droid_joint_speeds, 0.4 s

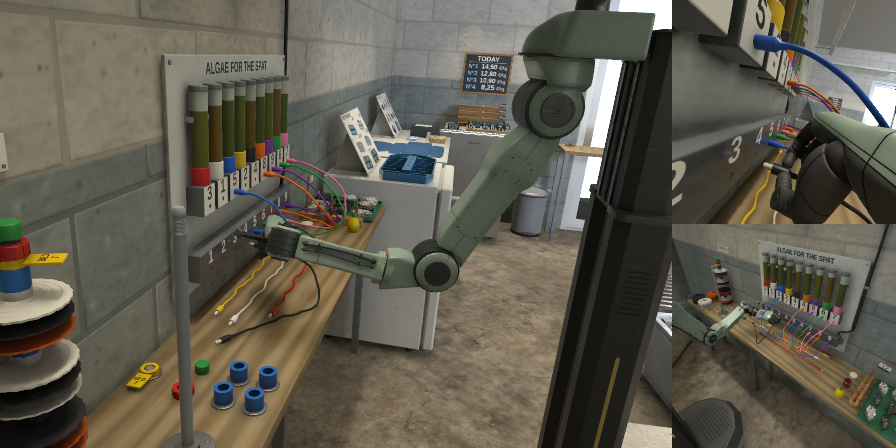R joints -12 22 80 -70 -83 102, 728 -90 877, 49 -44 -75, -2 -87 49, 0, tips 23 44 128, 24 71 130, 8 54 75, -13 52 67. Torso joints 593. Camera 252 1183 1400, 20 -93 -31, -97 -23 5

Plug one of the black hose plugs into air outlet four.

[0.12, 0.10, -0.18, -0.01, -0.01, 0.09, 1.00, -0.003, -0.005, 0.003, -0.002, 0.005, 0.005, 0.000, 0.000, 0.000, 0.000, 0.000, 0.000, 0.000]
